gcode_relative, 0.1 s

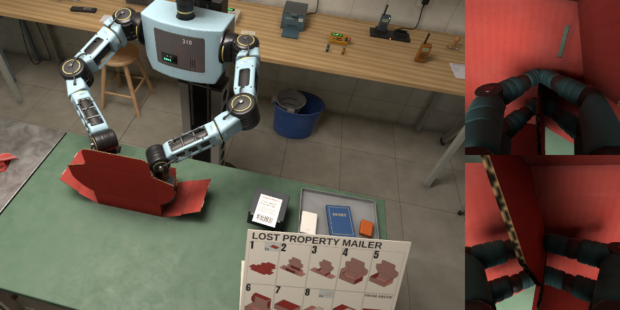R 538 -104 834, 8 -9 -99, -12 99 -10, 0, tips 19 -7 108, 19 7 107, -19 6 106, -19 -7 107. L 525 106 839, -3 -2 -100, -30 96 -2, 0, tips 19 3 130, 19 -7 131, -19 -7 131, -19 5 129. Base. Camera 1155 529 1882, -65 -19 -74, -33 94 5

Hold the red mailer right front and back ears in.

T1 G91 G1 X0.4 Y1.6 Z-1.6 A0.1 B-0.9 C0.3 S0.3
